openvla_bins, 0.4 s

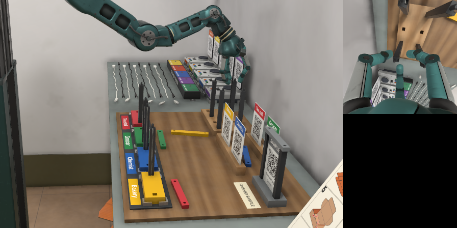R 225 -130 1601, 7 92 39, -97 -3 24, 37, tips 0 -27 153, 23 13 152, -23 13 153. Base. Camera 633, 5 -93 -36

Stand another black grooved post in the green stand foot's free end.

131 180 154 128 128 128 63 128 128 128 128 128 128 128 128 128 128 128 128
